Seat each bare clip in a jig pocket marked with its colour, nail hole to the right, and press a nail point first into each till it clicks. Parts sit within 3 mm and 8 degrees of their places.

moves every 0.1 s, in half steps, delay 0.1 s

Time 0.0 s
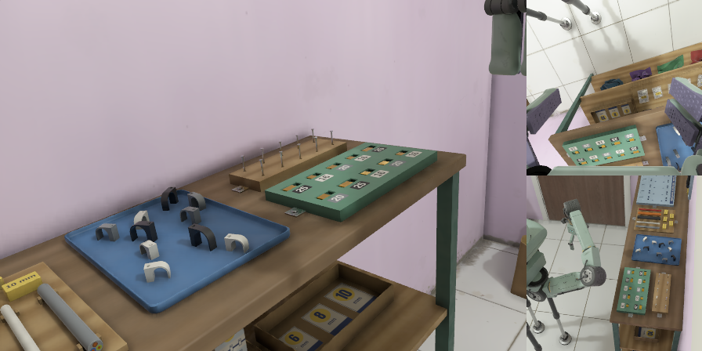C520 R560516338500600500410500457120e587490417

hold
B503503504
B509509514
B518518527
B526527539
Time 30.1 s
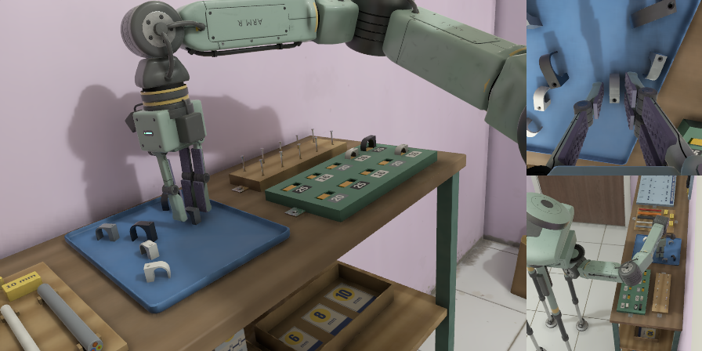C520 R462559395500600500556500583020e544505432

hold
hold
hold
R500500500500500500495
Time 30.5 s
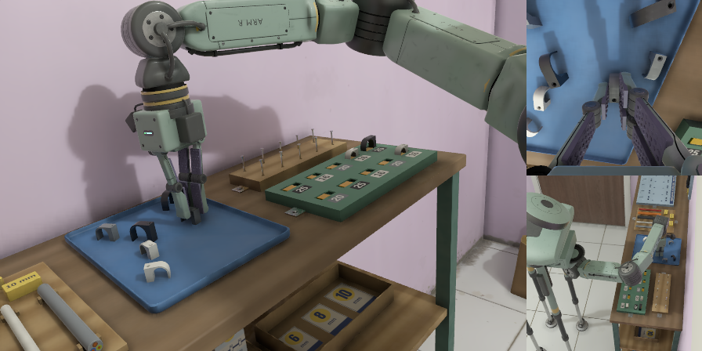C520 R462559395500600500556500583012e544505432

R502494502500498500500
R504484502
R523470510500490500500
R552458521500474500500
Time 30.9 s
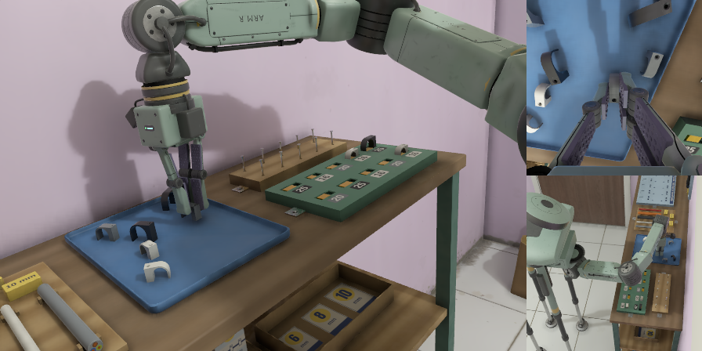C520 R464556396500600500553500585012e547504432

R580464532500462500500
R601480541500452500500
R612494546498446498500
R618500548498444498500e614542532
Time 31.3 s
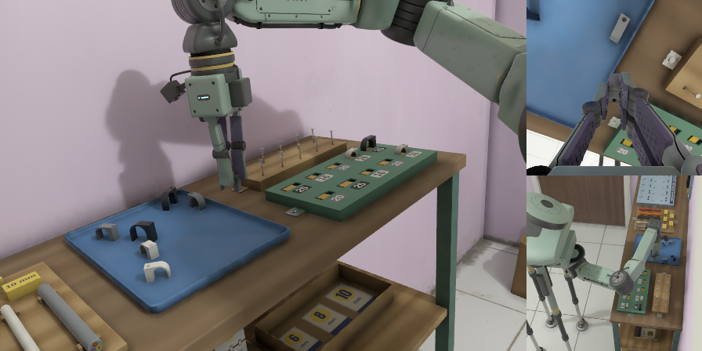C520 R485551404499600500521500598012e568505439

R618502546500444498500e615536520
R618502546500444498500e623516503
R616500546500444498500e631498486
R616500546500444498500e630502476
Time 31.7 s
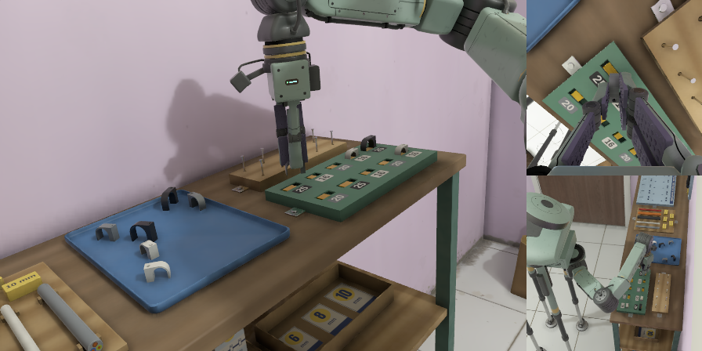C520 R510551414498600500479500598012e595510440

R616500546500444498500e629506466
R618500548500444498500e633498450
R607502543500450498500e617496443
R595506538502456498500e600494441
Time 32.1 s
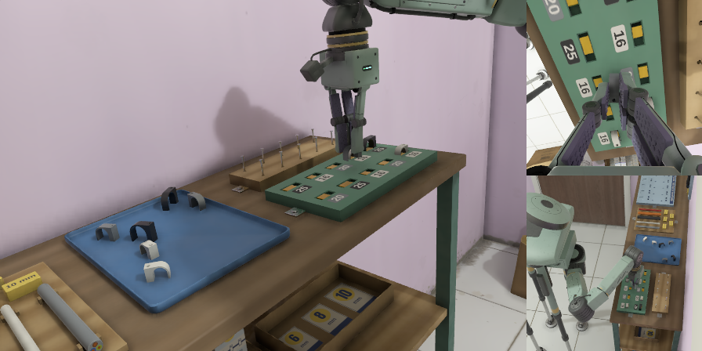C520 R535551423499600500443500582012e623511430

R565512525500468498500e567490453
R534516514500482498500e535486470
R511514505e513488487
R502506500e504494496
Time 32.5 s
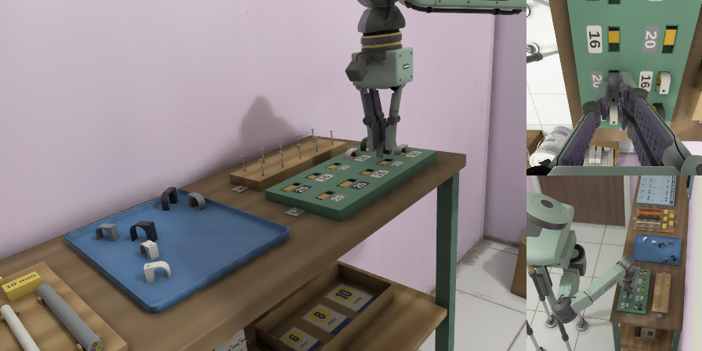C520 R544554427500600500431500572012e633509423

R500502500
hold
hold
R500506500
R500512500
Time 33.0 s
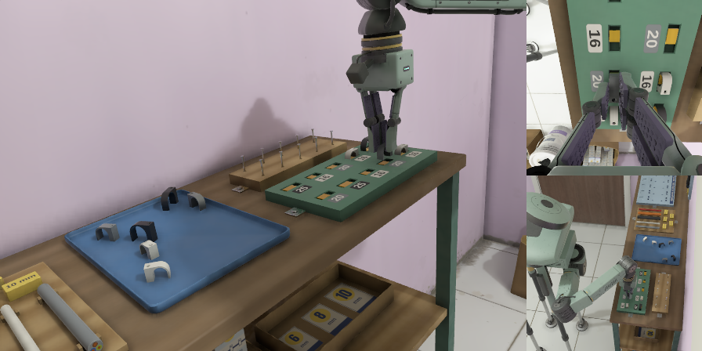C520 R544554427500600500431500572012e633509423

R500518500
R500518500
R500510500
hold
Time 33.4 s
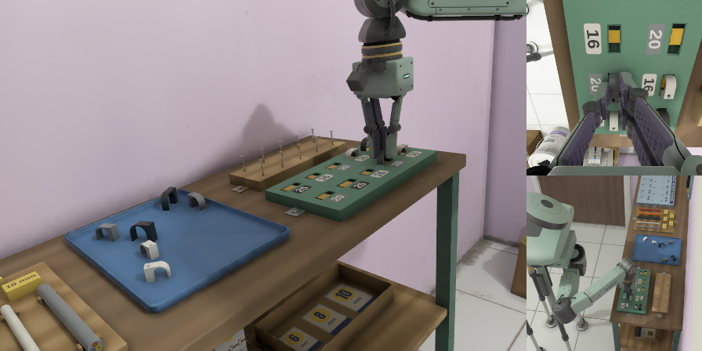C520 R544558427500600500431500572012e633510423

hold
R500500500500500500517
hold
hold
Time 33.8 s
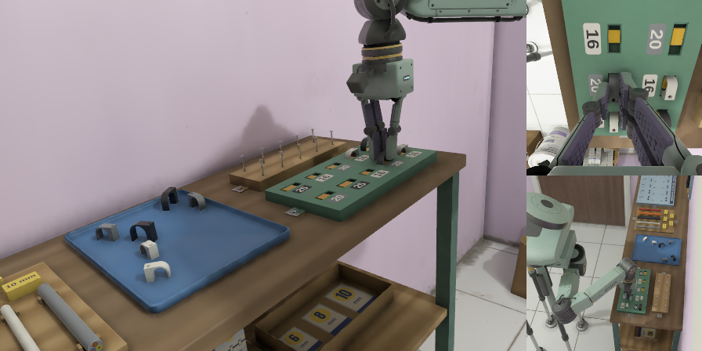C520 R544558427500600500431500572017e633510423

hold
hold
hold
R498494500
R498484500500498500500
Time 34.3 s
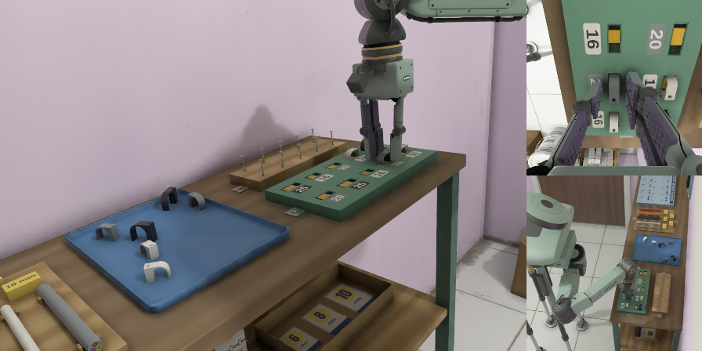C520 R544557427500600500431500572029e633510423

R483464496500490500500
R457442489500476500500
R422444482500458500500
R391464475500440500500
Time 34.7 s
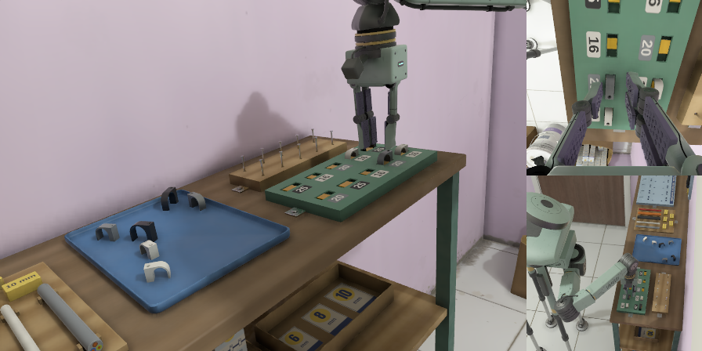C520 R537548425500600500422500563029e623505428

R374486471500430500500
R368498468500428500500
R368500468500428500500
R366502468500426502500
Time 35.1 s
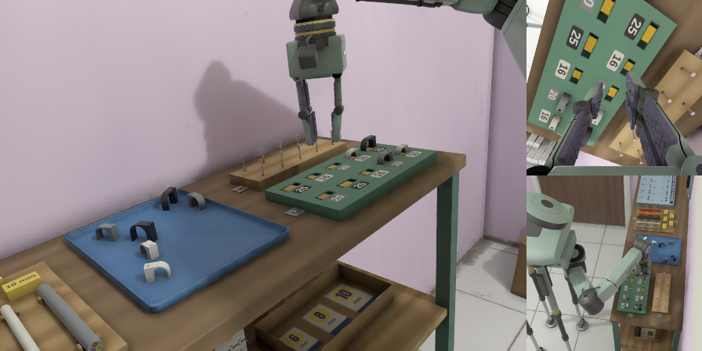C520 R510545419501600500401501516029e592505439

R368504470500426502500
R370504470500426502500e365510494
R372516469500428502500
R378534471500432504500
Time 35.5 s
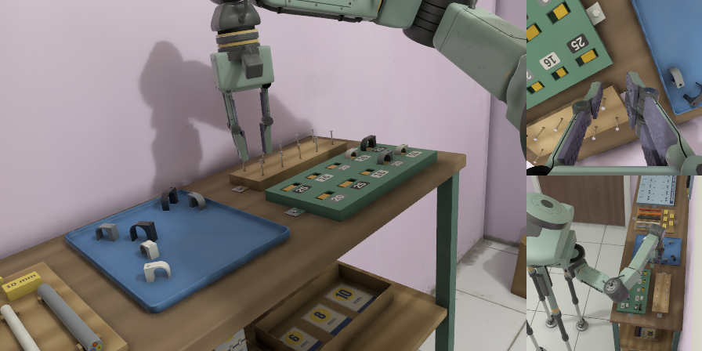C520 R482545412501600499408501461029e561507438

R399542477500444504500
R436534487500466502500
R471518495502484502500
hold
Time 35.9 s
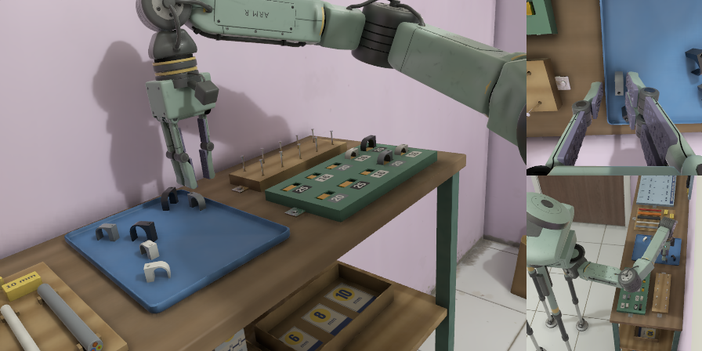C520 R463552408501600499427501432029e546512435

hold
R500502502
hold
hold
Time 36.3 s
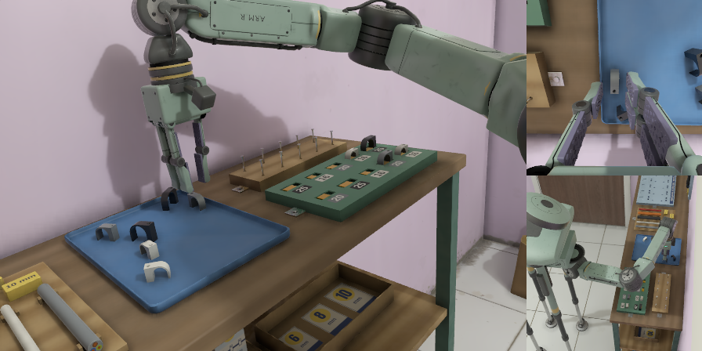C520 R463553408500600500427500431029e546512435

R500516500
R500530500498502500500
R500532502
R500524502
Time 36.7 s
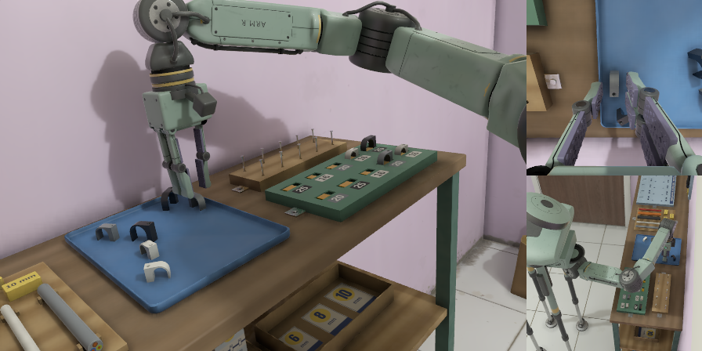C520 R463557408500600499427500432029e547515436

R500512500
hold
hold
hold
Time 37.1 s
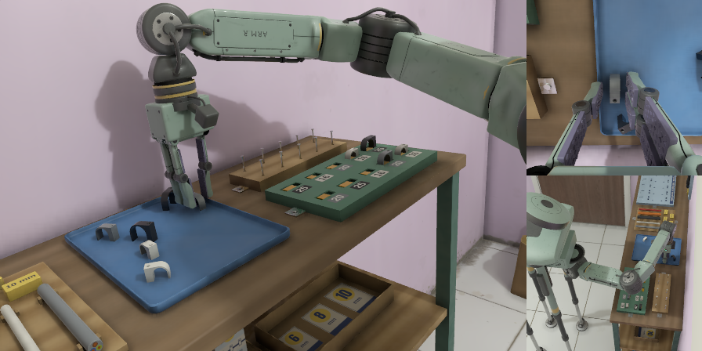C520 R463559408500600500427500432029e547515437

R500500498500500500479
hold
hold
hold
hold
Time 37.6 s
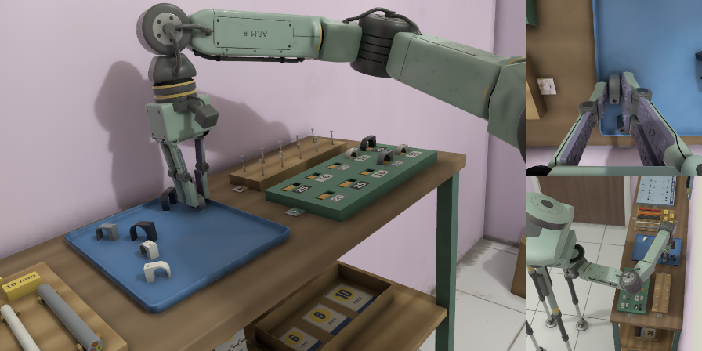C520 R463559408500600500427500432012e547515436

hold
hold
R500500500500500500495
R500494502
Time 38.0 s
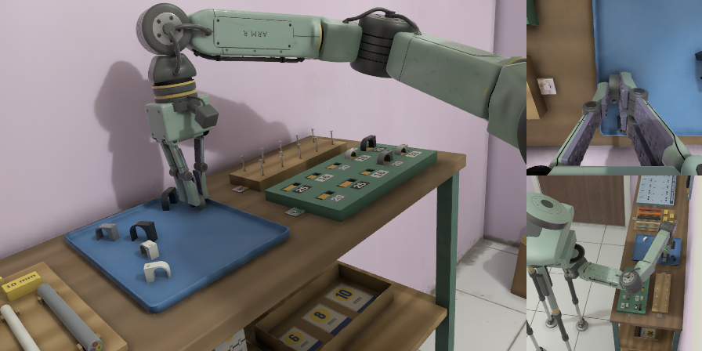C520 R463559408500600500427500432012e547515436

R500484502
R513466505500510500500
R536448512500528500500
R565448525500548500500
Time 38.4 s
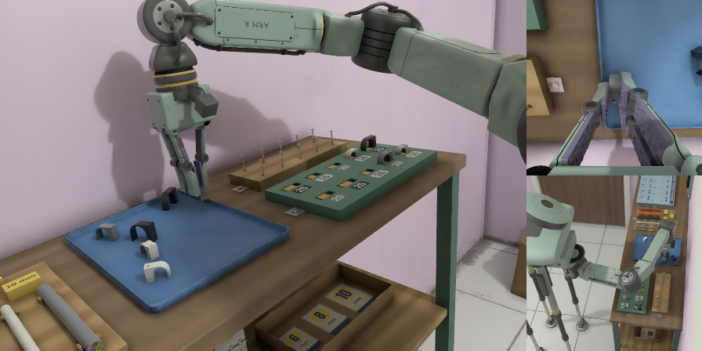C520 R466552409500600500421500439012e550512437

R594466536500570500500
R611486542500584498500
R617498544500590498500
R624500545500594498500
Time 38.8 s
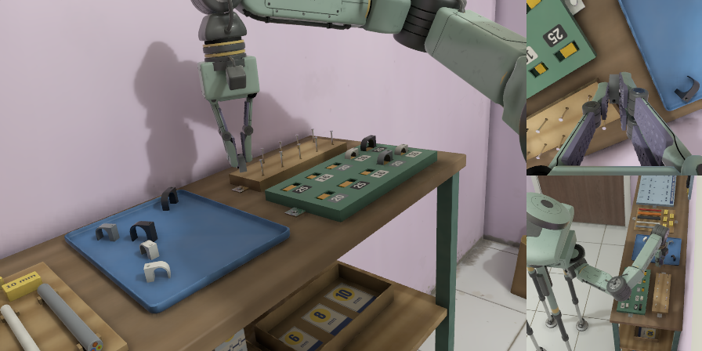C520 R489548418499600500400499494012e575506440

R624502545498592498500
R619510544498590498500
R611522542500584498500e624490471
R586528533500566498500e598494471
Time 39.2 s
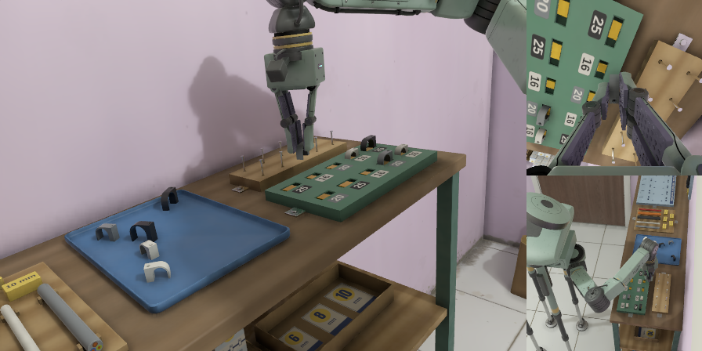C520 R514550427499600500418499557012e604504436

R552526521500540498500
R525518509500520498500
hold
hold
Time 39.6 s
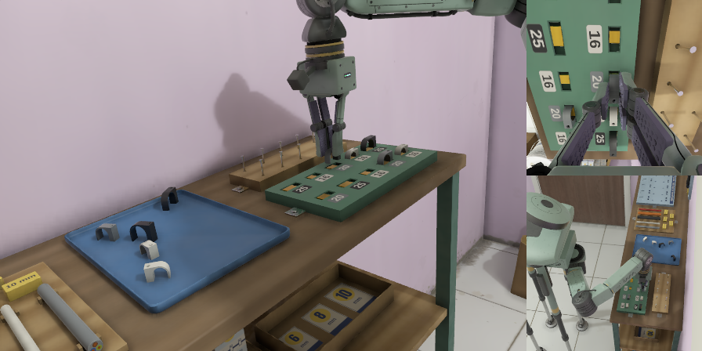C520 R522554430500600500431500572012e612504433

hold
R498506500
R498512500
R500518500
R500518500
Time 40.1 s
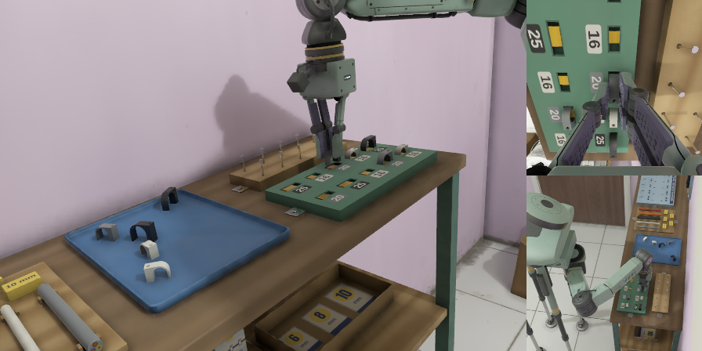C520 R521556430500600500430500572012e611505434

R500510500
R500504500
hold
hold
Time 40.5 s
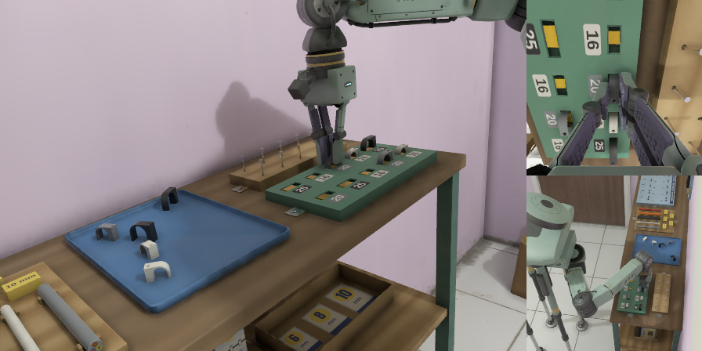C520 R522558430500600500430500572012e612506434

R500502500500500500516
hold
hold
hold
hold
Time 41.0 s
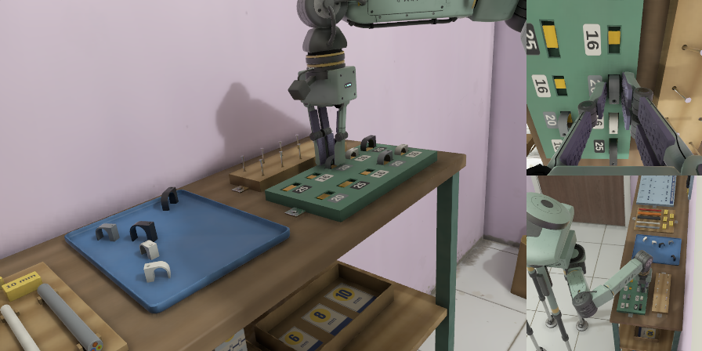C520 R522558430500600500430500572027e612506434

hold
R500492500
R500482500
R494470497500504500500
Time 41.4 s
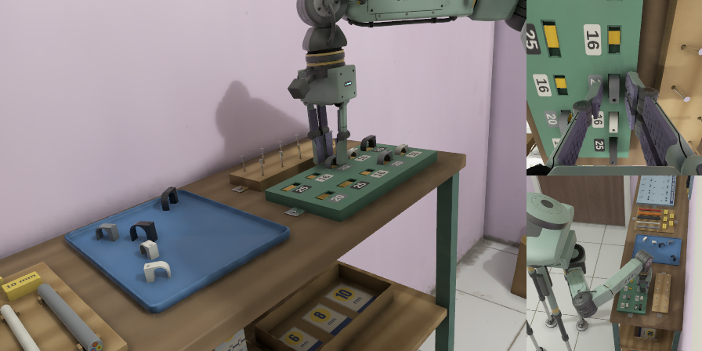C520 R522556430500600500430500572028e612505434

R483464490500508500500
R459468474500516500500e456476505
R429484455500530500500e422490518
R405498442500540500500e396494523
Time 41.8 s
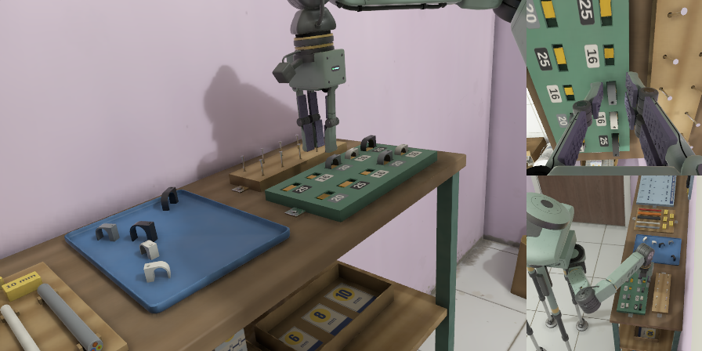C520 R513550424500600500441500580028e602501435

R392502433500546500500e377498519
R392500431500546500500e371508514
R392500431500546500500e369506502
R390500431500548502500e376498489
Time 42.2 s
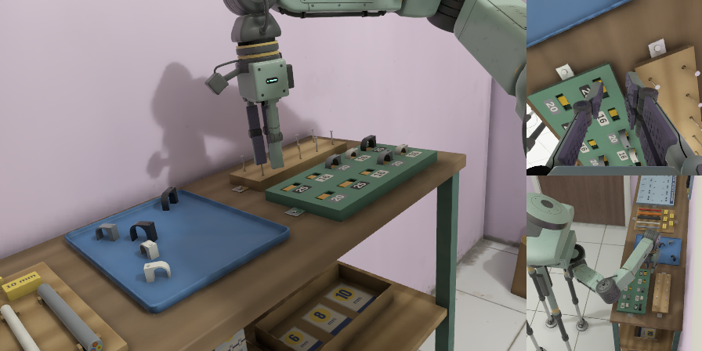C520 R489550410501600500471500596028e574501438

R390502431500548502500e375506481
R392502433500546502500e382504470
R390502431500548502500
R394502435500546502500
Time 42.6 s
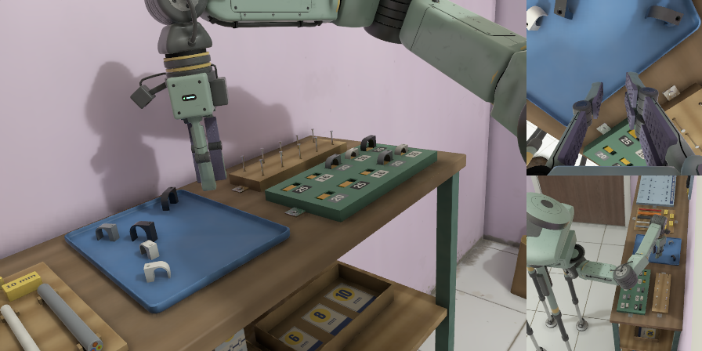C520 R465550395501600500507500600028e547501431

R401504438500542502500e396516451
R418510450500536502500e415528461
R451518471500522502500e451520475
R477514488500510502500
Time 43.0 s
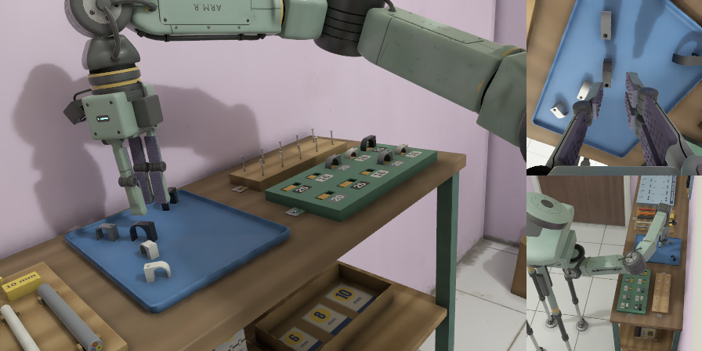C520 R448552384501600500532500595028e529504422

hold
R498502502
R500502502500500502500
hold
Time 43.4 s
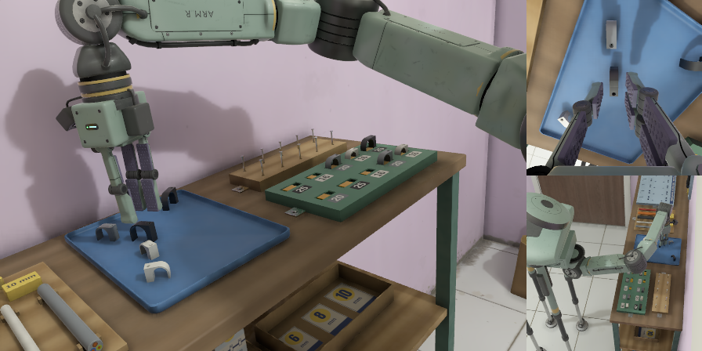C520 R447553384500600500533500594028e528504422

R500500500
R500506500
R500520500
R500530500500502500500
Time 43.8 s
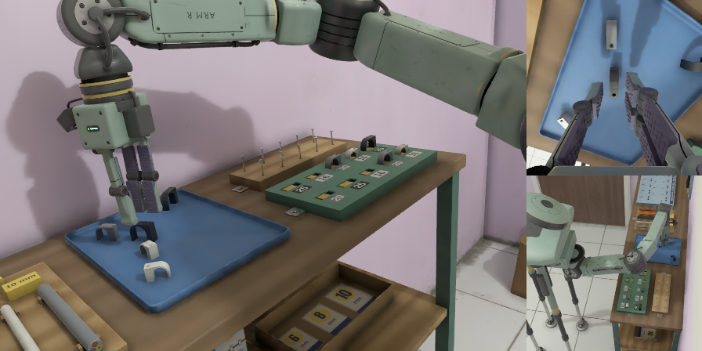C520 R447555384500600500533500594028e529505422

R500528500
R500518500
hold
hold
